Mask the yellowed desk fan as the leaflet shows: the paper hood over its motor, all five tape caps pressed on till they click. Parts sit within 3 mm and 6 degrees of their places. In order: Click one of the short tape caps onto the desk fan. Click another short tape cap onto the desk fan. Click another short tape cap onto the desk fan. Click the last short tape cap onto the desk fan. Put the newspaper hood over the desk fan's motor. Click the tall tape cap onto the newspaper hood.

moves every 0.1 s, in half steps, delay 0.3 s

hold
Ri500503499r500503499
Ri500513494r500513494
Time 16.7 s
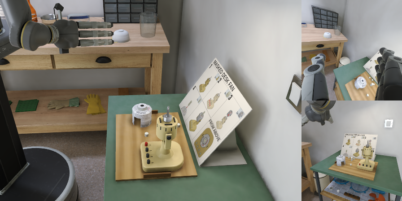C533 R446595510553527580585477452152t500408676i530590678m500590678r470590678e374491489

Ri500520490r500520490
Ri500528482r500528482
Ri500522485r500522485
Ri500515489r500515489
Ri500507494r500507494
hold
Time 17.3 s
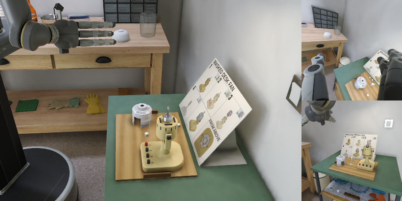C533 R446595510553527580585477452152t500407676i530617663m500590678r470617663e374491489

Rt500501500i500501499m500499500r500501499
R506508499497502504500t500509500m500491500
R517520498495504507500t500512500m500488500
R533534494489506514500t500511500m500489500
R549548490486512521500t500509499m500490499
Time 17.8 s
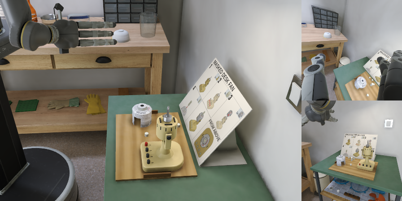C533 R447596510553528580585478452152t500410676i530622660m500587679r470622660e375491490

R564558485483520527500t500508499m500489499
R576564477480526531500t500507500m500489500
R585562472480534531500t500507500m500488500
R586554467481540528500t500507500m500495500
R584544463483546527500t500508500m500495500
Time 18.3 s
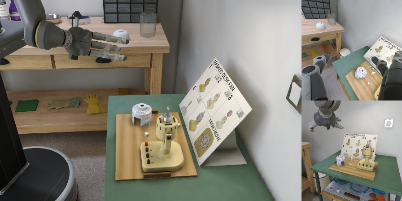C533 R461610506554549568581489443120t500425676i530623659m500569678r470623659e383493494

R584536461485550523500t500508500m500495500
R580528459486554521500t500508500
R575522459490556519500t500499500m500495500
R567512461492560515500t500508500i500499501m500483499r500499501
R561506462493562513500t500502500i500502498m500499500r500502498
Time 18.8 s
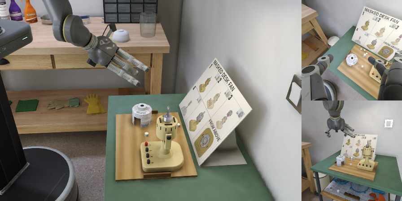C533 R485623495561570536553498415101t500435676i530623659m500559678r470623659e392496504

R549500468494558510500t500504499m500503500
R536496474497550506500t500502499
R526492477497544504500i500503497r500503497
R521492480497540504500t500501500m500502500e509506538
R515492485499536503500e513508552
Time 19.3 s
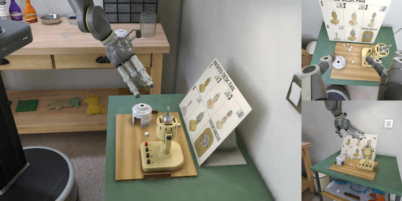C533 R499625485562579502503499400094t500439676i530622659m500556678r470622659e397498514

R513492491499534503500e515512564
R511492490499532503500i500504496r500504496e518520578
R510492488500532500500e520530595
R504488491500534500500
R501488493498536501500
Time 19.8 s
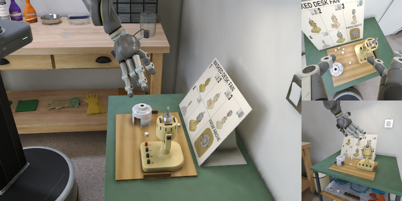C533 R503624480557580483473499404095t500440676i530622659m500558678r470622659e400500524

R501486493497538499500
R499484494497540499500
R494482497499542498500
R493484499499536498500
R493488499498524501500
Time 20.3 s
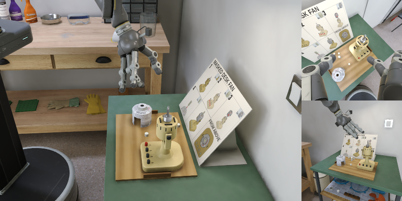C533 R504620477547580464439500420095t500440676i530622659m500558678r470622659e406515558

R495494498498512501500
R497500499498504501500
hold
hold
R500514500500502500500t500502500i500503497m500497500r500503498
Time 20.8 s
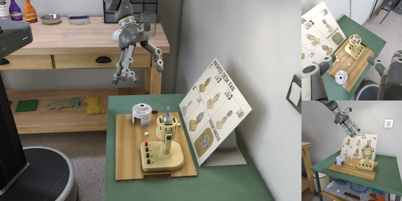C533 R502617477540580455425500434095t500440676i530622659m500558678r470622659e407527571

R501532502501504502500t500511500m500489500
R503552505503506501500t500512500m500488500
R502568508503508501500i500503497m500488500
R499582507504508503500t500511500m500488500
R500592509504508503500t500511500m500488500
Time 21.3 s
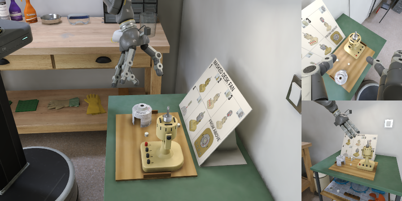C533 R502624478538581455423500436080t500447676i530621660m500550678r470624657e409532572

R500594509504510503500t500511500m500489500
R500594509504510503500t500510500m500495500
R500594509505510502500t500505500m500496500
R500594509505510502500t500501500m500499500
R502594508504510503500t500504499i500503497m500492498r500498502
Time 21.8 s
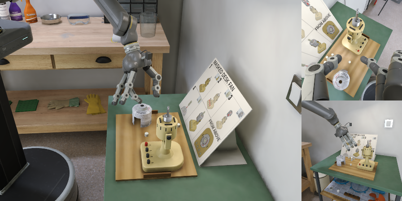C533 R502648480531583454417500444051t500461676i530621661m500535678r470625657e416548573

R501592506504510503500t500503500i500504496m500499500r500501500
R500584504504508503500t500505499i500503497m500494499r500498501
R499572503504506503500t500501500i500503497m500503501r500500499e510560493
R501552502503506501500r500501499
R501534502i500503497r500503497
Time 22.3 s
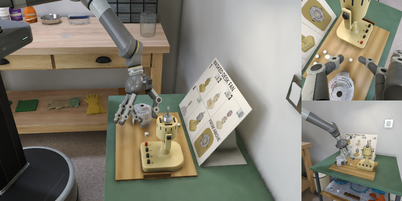C533 R503674482524586455412500452042t500465676i530620661m500530678r470625657e421568572

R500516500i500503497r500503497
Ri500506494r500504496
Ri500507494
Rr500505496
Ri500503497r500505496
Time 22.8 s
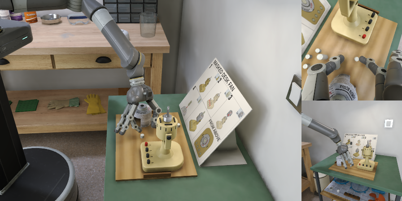C533 R503683482523586455411500454043t500466676i530618663m500532678r470620661e422575571

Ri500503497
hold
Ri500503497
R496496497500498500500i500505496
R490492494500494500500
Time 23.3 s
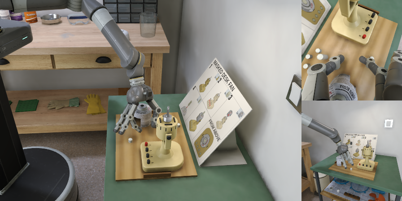C533 R503682482523586455411500454043t500466676i530621660m500533678r470624658e422575571

R481484490499486498500
R473478483499480498500i500501499
R470478482499480498500
R476484483499484498500
R480488488499486498500
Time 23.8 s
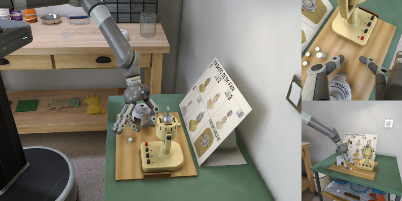C533 R499679480528586457416500446043t500466676i530625657m500533678r470623658e423564568

R482488491499488498500
R483488489500488500500e502454461
R479492486498488501500e499480485
R472500485498484501500
R468502483499480498500
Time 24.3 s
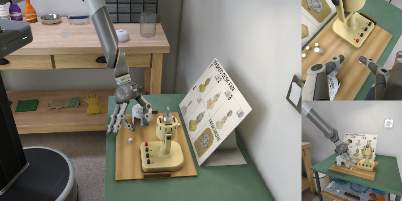C533 R493675477535585460424501435043t500466676i530625657m500533678r470623658e424545556

R472504481498478496500
R480518483496476497500
R487532489496476497500
R493530495498482496500
R496522497498488496500
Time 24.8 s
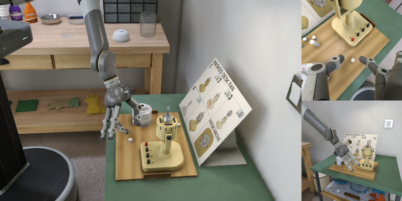C533 R486677472543584466438500422043t500466676i530625657m500533678r470623658e423557565

hold
hold
hold
hold
hold
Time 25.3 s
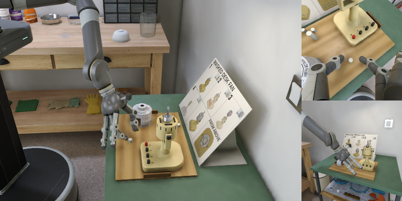C533 R485682472548582469446500416043t500466676i530625657m500533678r470623658e423567568

R499516503t500503500m500496500
R499532503501500502500t500504500m500495500
R499534503t500504500m500495500
R499528498t500504500m500495500
R499522498t500504500m500496500
R500516500t500501500m500496499r500501499
R500510500t500508498i500496503m500487496r500499501
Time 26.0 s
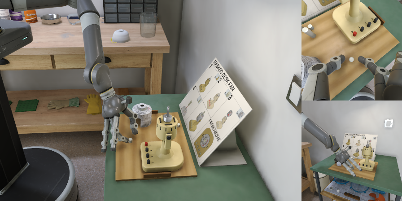C533 R485687472547583469446500416036t500469675i530625657m500529678r470623658e424571567

R498504501t500501500i500499500m500497499r500501499
Rt500507498i500496503m500490497r500499501
Rt500500501i500503498m500506502r500502498
Rt500502501m500501502
R499498498t500502501m500501502
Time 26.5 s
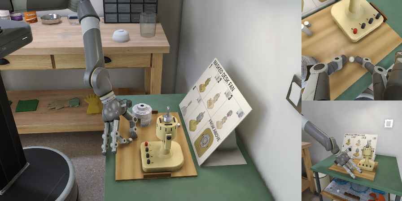C533 R485691472547583470446500416022t500474675i530622659m500519676r470623659e424575567

R499496498t500503501
Rt500504500m500496500
Rt500504500m500496500
Rt500504500m500496500
Rt500504500m500496500
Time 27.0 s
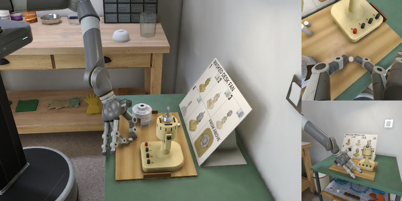C533 R485690472547583469445500416019t500476676i530625657m500519678r470622660e424574567

Rt500499500m500501500
Rt500500499i500499501m500498499r500502498
Ri500498502r500500499
Rt500502500i500497502
Ri500497502r500501499
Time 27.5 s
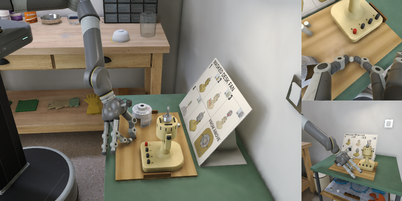C533 R485690472547583469446500416014t500479676i530625657m500516678r470622660e424574567

Rr500503498
Ri500497502
hold
R500498500r500501499
R500486500i500499501
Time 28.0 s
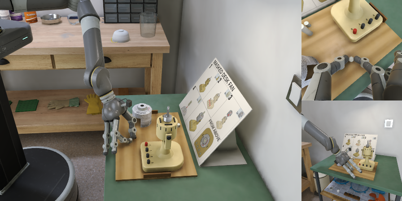C533 R485690472547583469446500416013t500480676i530621660m500516678r470619662e424574567

R502474495
R514468475r500498501
R525466453
R533462438r500498502
R536458430
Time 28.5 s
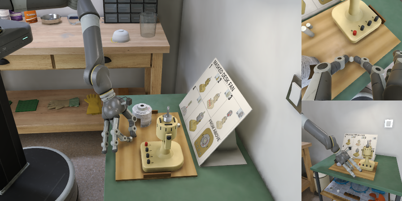C533 R486686471547583469446500416013t500480676i530618662m500516678r470621661e425570565

R539458428
R540464425m500498500r500501499e520484431
R539470423e519496432
R540478425
R535500437
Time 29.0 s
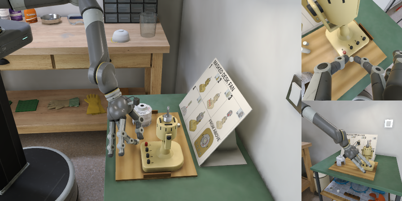C533 R495676453547583469446500416013t500480676i530618662m500516678r470619662e431563547

R524522451
R513532473
R506526490
R502516499
hold
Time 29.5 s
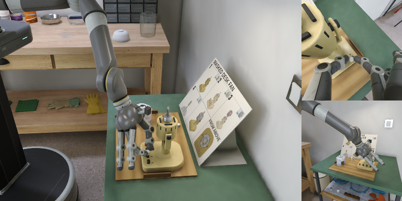C533 R504675436546583470446500416013t500480676i530618662m500516678r470617663e434567532

hold
hold
R498502501
R498506501
R500512500502498499500
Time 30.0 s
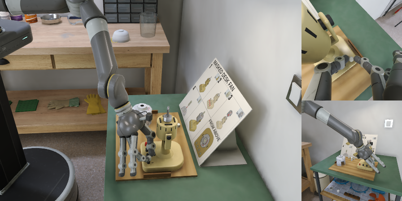C533 R505678435547583469446500416013t500480676i530618662m500516678r470617663e435569531

R500514500
R500514500
R501512502
hold
R500502500
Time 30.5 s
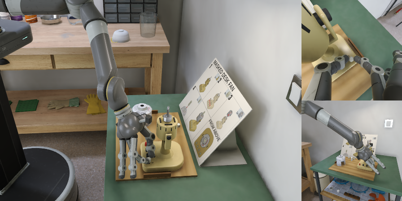C533 R505681435547583470446501416013t500480676i530618662m500516678r470617663e435571531

hold
hold
Rt500506497i500499501m500490496
R500502500t500514495i500495504m500479491r500501499
R500506500t500521491i500492506m500468484r500498501
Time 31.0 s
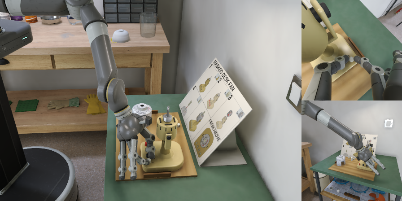C533 R505682435547583470446501416012t500480676i530618662m500516678r470617663e435572530

R500510500t500521490i500492506m500468483r500495503
R498514501i500492505m500468483r500495503
R498518501i500492505r500498501
Rt500520491i500492505r500501499
Ri500492505r500503498
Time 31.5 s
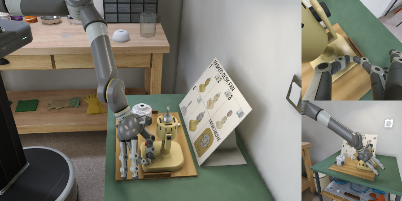C533 R505683435548583470446501416008t500483675i530610668m500514677r470608670e435572530

Ri500493504
hold
Rt500518492m500471485r500504498
R498510501t500512495i500498501m500478490r500503498
R498506501t500509497i500498501m500484493
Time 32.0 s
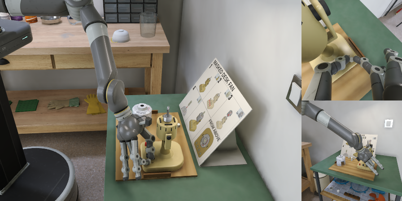C533 R505683435548582470446501416008t500483674i530599675m500514677r470605673e435572530

R500502500t500506498m500488495
R500498500t500505499m500490497r500499501
R500496500t500504499m500492497
R500494500t500503499i500501499m500494498r500500499
R500492500t500503499i500503498m500494498r500504497
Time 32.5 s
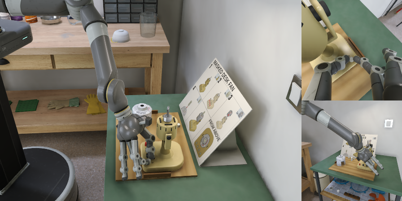C533 R505683435548583470446501416009t500481675i530597676m500514678r470607671e435572530

R500490500t500502499i500506496m500495498e498500510
R500492500t500501500i500508495m500496499r500501499e499504507
Ri500509495r500501499e499500503
R500500500i500508496r500501499
Ri500507496r500503498
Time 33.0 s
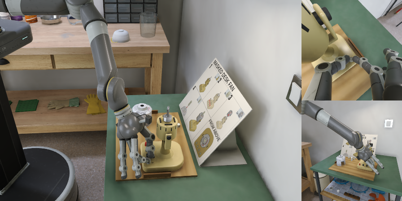C533 R505681435547583470446501416005t500483675i530602673m500511677r470610669e435571531

Rt500501500i500505497r500503498
Rr500503498
Ri500503498r500503498
hold
Ri500502498
Rr500501499
Rr500501499
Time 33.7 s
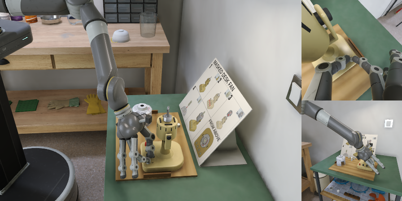C533 R505681435547583470446501416004t500483675i530613666m500511677r470614666e435571531

Ri500501499r500501499
Rr500501499
Ri500501500
Ri500501500
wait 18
R499488503t500499500m500501500r500501499
R497478511t500493501i500503497m500508501r500504497
R493478538t500486501i500507494m500517501r500508494
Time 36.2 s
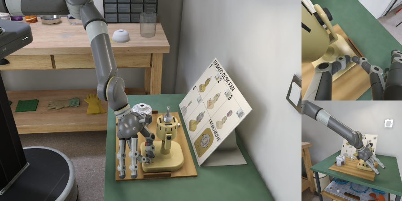C533 R505681435547583470446501416004t500483675i530615665m500511677r470615665e435571531

R487488565501500502500t500483501i500509493m500520501r500508494
R489490587502498504500r500506495
R492490597503498505500
R501490601503498505500e478474570
R508492602503498505500r500501499
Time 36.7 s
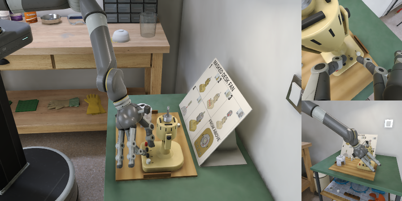C533 R502676449547583471447501415037t500469676i530624658m500530678r470623658e432564542

R516492600503500505500
R526492597503500505500
R535490594503498505500
R543494592503498505500e482500539
R553496585503498505500e487522536
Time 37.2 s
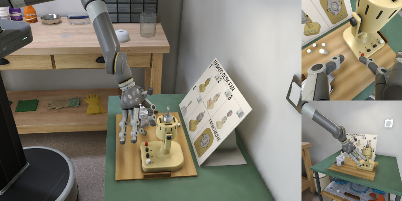C533 R506674476544586474448500415044t500465676i530625657m500532678r470625657e426557558

R561502579503498505500e492540529
R569508572502498504500
R574514565502498504500
R570524547504498503500
R557534531504498503500
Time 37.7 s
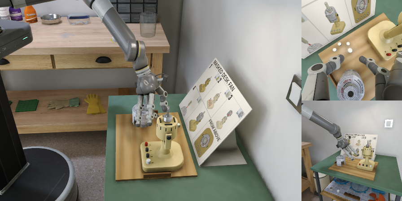C533 R521674499540588476449500414044t500465676i530625657m500532678r470625657e424564567

R536534517
R517528507
R505516502
hold
hold
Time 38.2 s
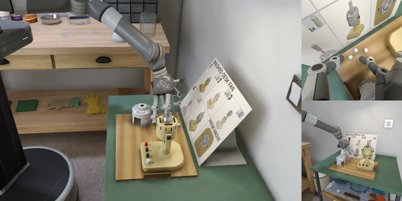C533 R534681508538590478450500413044t500465676i530625657m500532678r470625657e427578562

hold
R500514500t500505500m500495500
R502528499t500506500
R501532497m500495500
R502524499t500506500m500495500
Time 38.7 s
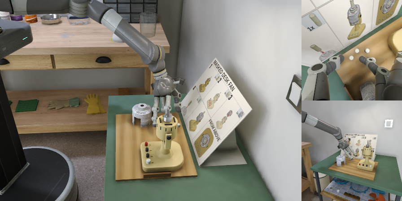C533 R534683508538590478450500413043t500466676i530625657m500532678r470625657e427579561

R500516500t500506500m500495500
R498510501t500506500m500495500
R500506500t500506500m500495500
R500502500t500506500m500495500
Rt500506500m500495500
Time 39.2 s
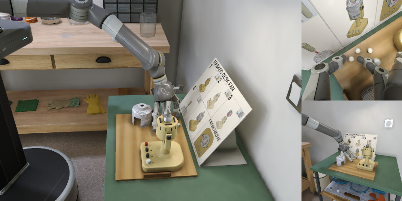C533 R534689507538590478450500413026t500475676i530625657m500524678r470625657e427583559

Rt500506500m500495500
Rt500505500m500495500
Rt500506500m500494500
Rt500501499i500499501m500497499r500498502
Ri500498502r500496503
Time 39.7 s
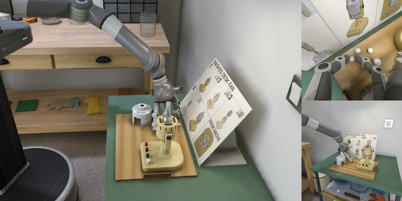C533 R534690507539590478450500413013t500482676i530625657m500518679r470625657e427583559

Ri500497502r500495504
Ri500497502r500496504
R500498500
R500484500i500497502r500498502
R497468499r500500499
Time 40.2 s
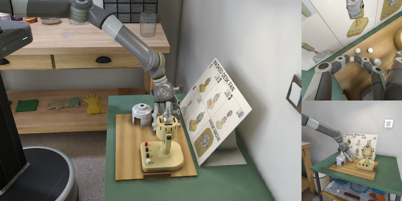C533 R534690507538590478450500413012t500482676i530621660m500517679r470620660e427583559

R481452494500502500500e493460522
R461444486501504502500i500499501r500499500e486448534
R443444473501506502500e484436531
R429454458500508500500
R426462444498508501500
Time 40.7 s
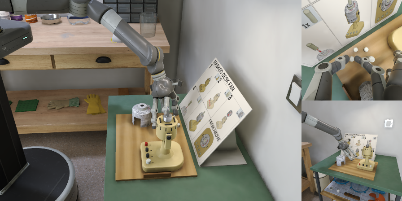C533 R530680506538590478449501414012t500482676i530618662m500517678r470619661e426575564

R430468435499506503500
R436478425501506502500
R444482414501508502500e508464469
R456488410499508503500e513482464
R467492407498508501500e518488452
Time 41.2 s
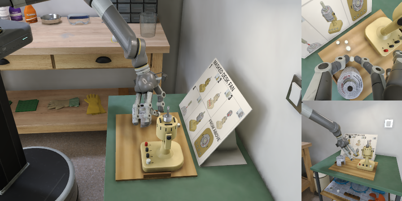C533 R511670490537590476444501417012t500482676i530618662m500517678r470618662e424556564

R478498401500508500500e522498443
R486502399501508502500e524508438
R496510401501506502500e526522433
R504516403500506500500
R509526417499506498500
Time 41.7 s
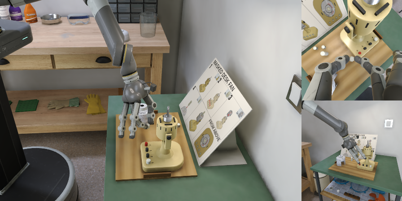C533 R503668464534590473438500422012t500482676i530618662m500517678r470618662e429554550

R509532435499506498500
R507532461
R505528484500502500500
R503516496
hold
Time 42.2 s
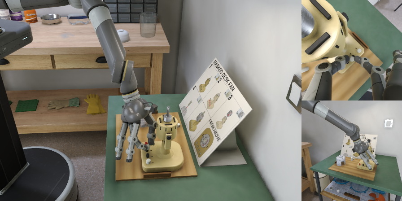C533 R504676444533590472434500425012t500482676i530618662m500517678r470618662e434563534

hold
hold
hold
R498504501497502499500
R497508499
R498512501
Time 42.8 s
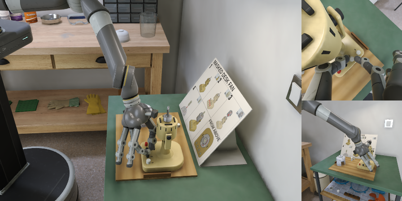C533 R505678444533590472434500425012t500482676i530618662m500517678r470618662e434565533

R500514500
R499514498
R499510498
R500506500
hold
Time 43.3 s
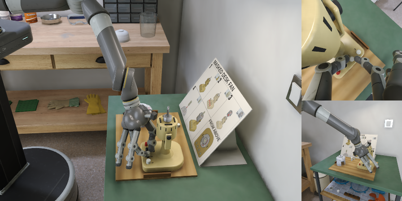C533 R504681444533590470433500426012t500482676i530618662m500517678r470618662e434567534

hold
hold
Rt500507498i500499501m500490496
R500500500t500514494i500495504m500479490r500497503
R500506500t500521490i500492506m500469483r500494504
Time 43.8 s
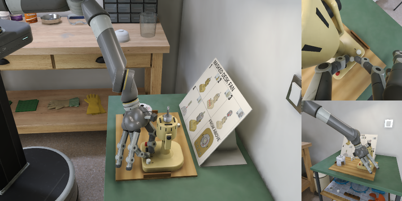C533 R504682443533590470433500426012t500482676i530618662m500517678r470618662e434568533

R500510500t500522490i500492506m500468483r500492505
R498516501i500492505r500492505
R498518501t500518492i500492505m500474487r500492505
R498518501t500515494i500492504m500479491
Ri500493504r500494504
